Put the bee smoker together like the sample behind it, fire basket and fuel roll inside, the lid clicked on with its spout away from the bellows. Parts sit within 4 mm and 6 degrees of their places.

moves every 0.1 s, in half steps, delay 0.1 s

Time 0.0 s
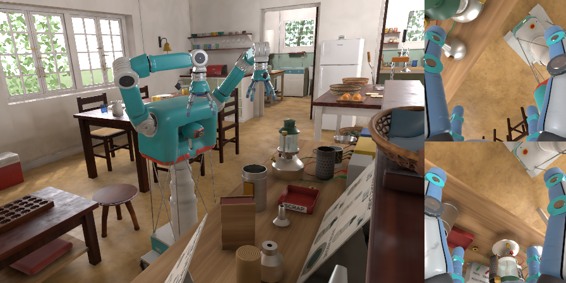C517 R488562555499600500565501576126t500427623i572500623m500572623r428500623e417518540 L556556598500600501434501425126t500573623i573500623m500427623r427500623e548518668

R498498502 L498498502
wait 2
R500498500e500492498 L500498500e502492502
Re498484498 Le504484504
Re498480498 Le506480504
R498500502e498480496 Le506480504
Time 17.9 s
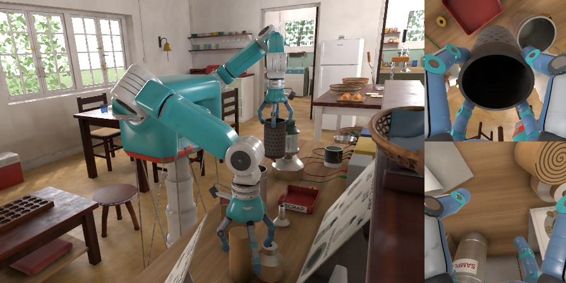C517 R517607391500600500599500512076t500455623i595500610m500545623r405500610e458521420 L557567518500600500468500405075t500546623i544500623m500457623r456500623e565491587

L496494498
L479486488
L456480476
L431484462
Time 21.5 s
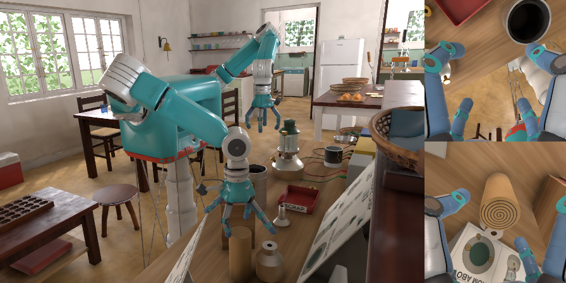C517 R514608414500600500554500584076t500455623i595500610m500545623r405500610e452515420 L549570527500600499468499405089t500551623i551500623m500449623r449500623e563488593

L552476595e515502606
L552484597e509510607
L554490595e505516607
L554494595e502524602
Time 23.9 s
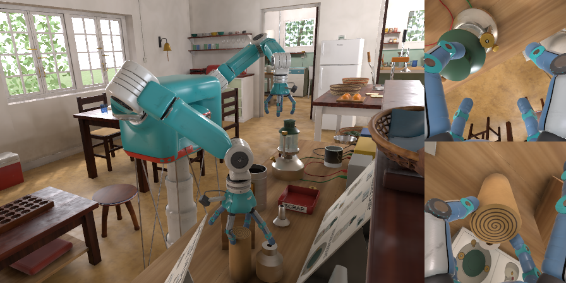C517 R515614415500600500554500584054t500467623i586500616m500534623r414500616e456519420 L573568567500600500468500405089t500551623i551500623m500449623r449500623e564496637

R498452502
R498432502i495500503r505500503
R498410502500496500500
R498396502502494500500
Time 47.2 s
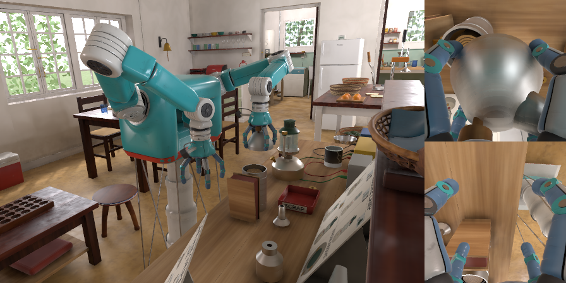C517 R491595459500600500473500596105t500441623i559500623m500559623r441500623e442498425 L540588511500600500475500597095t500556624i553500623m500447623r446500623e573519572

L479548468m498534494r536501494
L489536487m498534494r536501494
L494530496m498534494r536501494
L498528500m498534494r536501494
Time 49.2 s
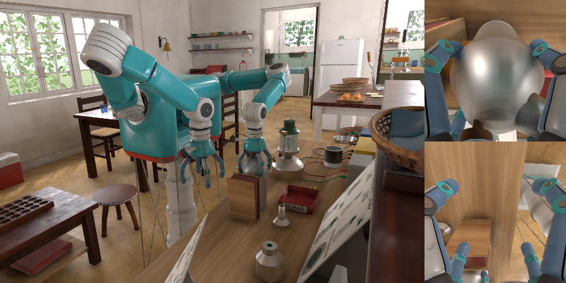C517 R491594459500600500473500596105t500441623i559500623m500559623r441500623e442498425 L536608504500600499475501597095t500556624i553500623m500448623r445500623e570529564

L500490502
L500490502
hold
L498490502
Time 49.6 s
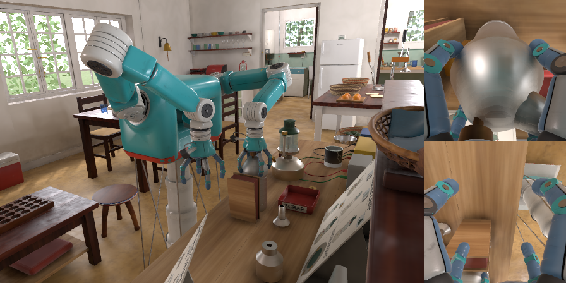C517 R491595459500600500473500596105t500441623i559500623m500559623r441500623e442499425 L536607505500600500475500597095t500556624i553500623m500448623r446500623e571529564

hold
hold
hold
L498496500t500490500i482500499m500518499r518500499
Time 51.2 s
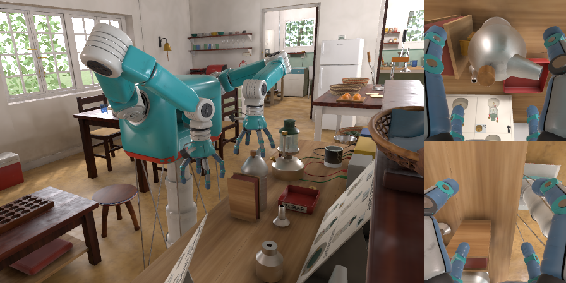C517 R491595459500600500473500596105t500441623i559500623m500559623r441500623e442499425 L536585505500600500475500597126t500572623i572500623m500427623r427500623e570516568

L516420551
L524446574
L529470589e525480588
L531484593e523488592
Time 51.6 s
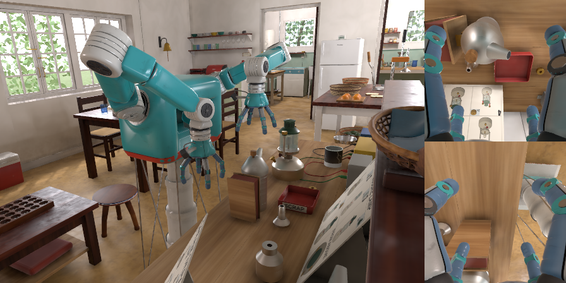C517 R491595459500600500473500596105t500441623i559500623m500559623r441500623e442499425 L540569515500600500475500597126t500573623i573500623m500427623r427500623e572508580

L529488587e519494590
L521490566e510498569
L513492543
L506496521
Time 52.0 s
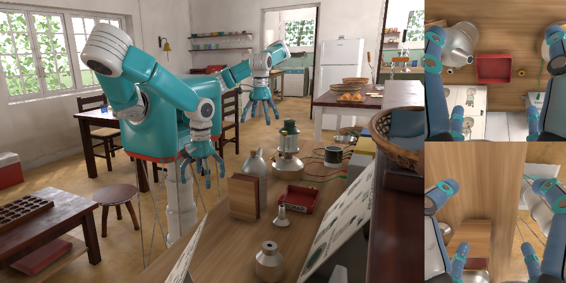C517 R491595459500600500473500596105t500441623i559500623m500559623r441500623e442499425 L546566534500600500475500597126t500573623i573500623m500427623r427500623e576506601

hold
hold
hold
hold
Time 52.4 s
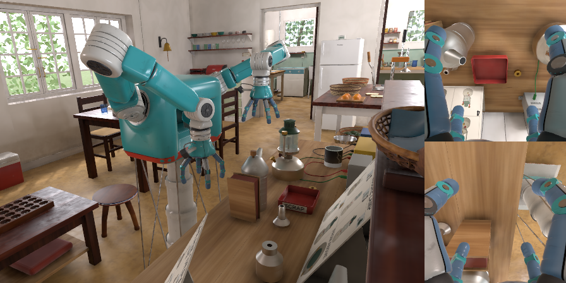C517 R491595459500600500473500596105t500441623i559500623m500559623r441500623e442499425 L547566535500600500475500597126t500573623i573500623m500427623r427500623e576506602

hold
hold
hold
hold
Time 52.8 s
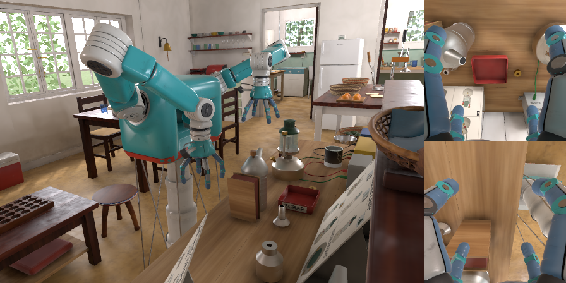C517 R491595459500600500473500596105t500441623i559500623m500559623r441500623e442499425 L547566535500600500475500597126t500573623i573500623m500427623r427500623e576506602

hold
hold
hold
hold
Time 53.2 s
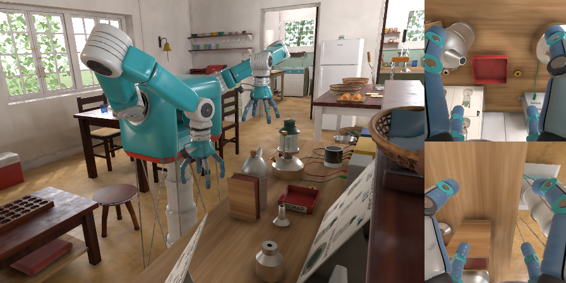C517 R491595459500600500473500596105t500441623i559500623m500559623r441500623e442499425 L547566535500600500475500597126t500573623i573500623m500427623r427500623e576506602

done
